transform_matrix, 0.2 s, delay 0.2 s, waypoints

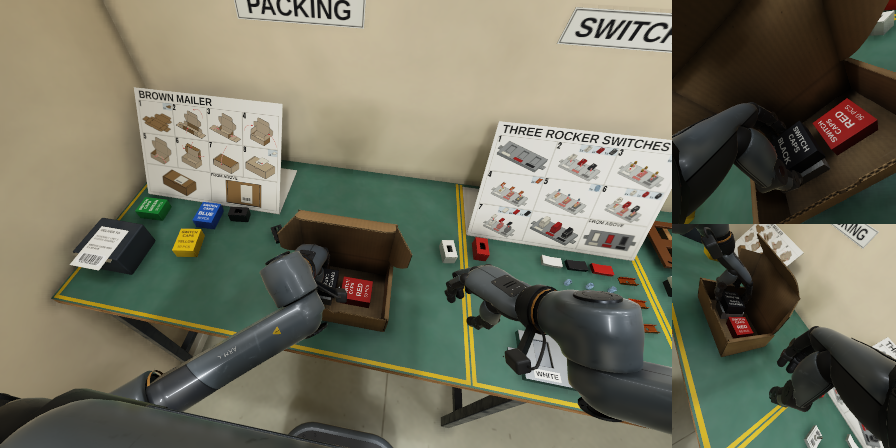R 386 -177 981, 5 6 -100, 83 55 7, 33, tips 17 22 124, 26 71 124, 6 71 125, -15 72 121. L 449 115 879, 0 1 -100, -100 2 0, 55, tips 17 -10 124, 27 -81 125, 6 -81 125, -14 -43 56. Base. Head 10 52. Camera 124 13 1514, 61 11 -79, 17 -98 0
right matrix: -0.549 0.834 0.050 0.386 0.835 0.547 0.059 -0.177 0.022 0.075 -0.997 0.981; gripper: 0.033; thumb: 0.017 0.022 0.124; index: 0.026 0.071 0.124; middle: 0.006 0.071 0.125; ring: -0.015 0.072 0.121
left matrix: -0.015 -1.000 -0.001 0.449 -1.000 0.015 0.010 0.115 -0.010 0.001 -1.000 0.879; gripper: 0.055; thumb: 0.017 -0.010 0.124; index: 0.027 -0.081 0.125; middle: 0.006 -0.081 0.125; ring: -0.014 -0.043 0.056
base: 0.000 0.000 0.000
head: 0.175 0.907

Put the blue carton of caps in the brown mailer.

right matrix: -0.549 0.834 0.050 0.387 0.835 0.547 0.059 -0.177 0.022 0.074 -0.997 0.981; thumb: 0.017 0.023 0.123; index: 0.025 0.072 0.125; middle: 0.006 0.072 0.124
left matrix: -0.014 -1.000 -0.004 0.449 -1.000 0.013 0.010 0.115 -0.010 0.004 -1.000 0.878; gripper: 0.069; thumb: 0.017 -0.004 0.124; index: 0.028 -0.089 0.125; middle: 0.006 -0.089 0.125; ring: -0.013 -0.040 0.064
